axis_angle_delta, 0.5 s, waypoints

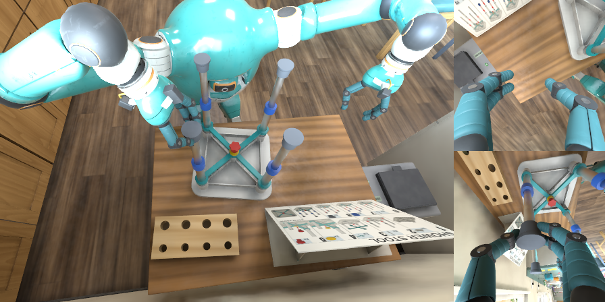R 424 -211 395, 18 36 -91, -88 48 2, 24, tips 0 -21 145, 12 20 147, -12 21 146. L 457 300 282, 10 -12 -99, -76 -65 0, 51, tips 0 34 145, 12 -33 147, -12 -33 146. Base. Camera 669 -243 787, -40 20 -89, 38 92 4

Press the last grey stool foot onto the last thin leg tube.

right position: 0.0 0.0 -1.1; rotation: -0.34 0.94 0.10 0.2; gripper: 0.9; thumb: 0.0 3.2 -1.7; index: 0.0 -2.6 -1.1; middle: 0.0 -2.6 -1.1
left position: 0.1 0.0 0.0; rotation: 0.44 0.90 -0.02 0.1; gripper: 5.1; thumb: 0.0 0.0 0.0; index: 0.0 -0.1 0.0; middle: 0.0 0.0 0.0
base: 0.0 0.0 0.0
